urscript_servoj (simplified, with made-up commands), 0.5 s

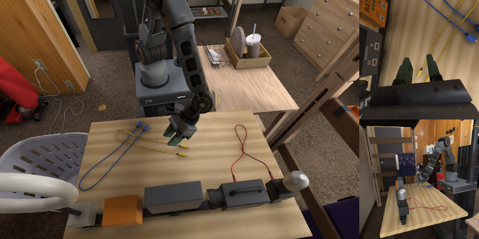R joints -22 25 118 -55 54 -39, 470 27 123, 23 -63 -75, -97 -24 -10, 35. Torso joints 419. Base. Camera 785 2 667, -59 11 -80, 18 98 0
servoj([-0.3753, 0.4363, 2.0676, -0.9674, 0.9418, -0.6810])
rq_move(161)
set_torso([0.419])
set_base([0.000, 0.000, 0.0000])

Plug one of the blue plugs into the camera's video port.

servoj([-0.1921, 0.3640, 2.2032, -0.7109, 1.0708, -0.5136])
set_base([0.000, 0.000, 0.0002])
